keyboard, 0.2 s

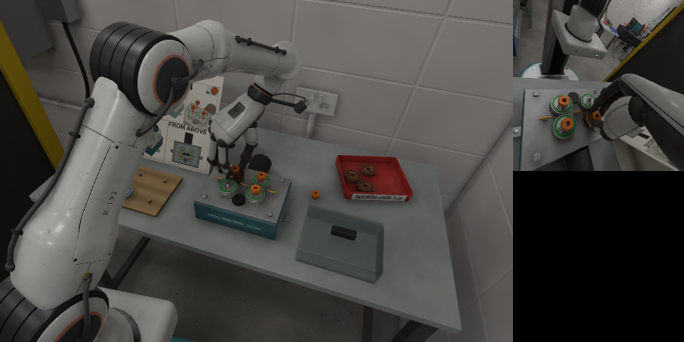R -34 579 628, 0 100 -1, -85 0 -52, 17, tips 21 46 176, 34 84 178, 9 85 177, -14 57 90, -30 56 81. Base. Camera 699, 3 68 73, 100 -4 0

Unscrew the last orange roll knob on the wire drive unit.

> q3 x15 thumb 0 -5 2 index 0 2 0 middle 0 1 0 ring 0 0 -4 little 1 1 -3
